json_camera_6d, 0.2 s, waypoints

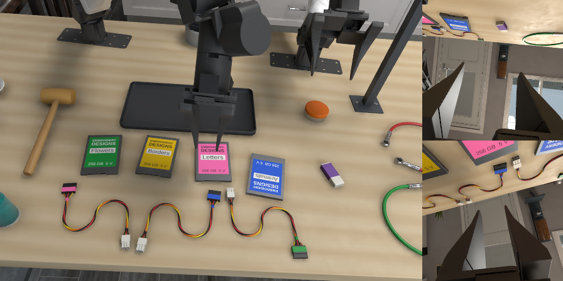R -7 5 592, -11 99 11, 99 12 -6, 33. L 250 -141 696, -15 98 -16, 98 14 -13, 75. Camera 545, 6 -66 -75
{"right": {"position": [-0.007, 0.005, 0.592], "rotation": [0.076, -0.101, 0.992, 0.991, 0.117, -0.064], "gripper": 0.033}, "left": {"position": [0.250, -0.141, 0.696], "rotation": [0.101, 0.173, 0.980, 0.983, 0.135, -0.125], "gripper": 0.075}}

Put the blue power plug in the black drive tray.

{"right": {"position": [0.002, 0.028, 0.606], "rotation": [0.000, -0.093, 0.996, 0.994, 0.110, 0.010], "gripper": 0.033}, "left": {"position": [0.250, -0.141, 0.696], "rotation": [0.101, 0.173, 0.980, 0.983, 0.135, -0.125], "gripper": 0.075}}
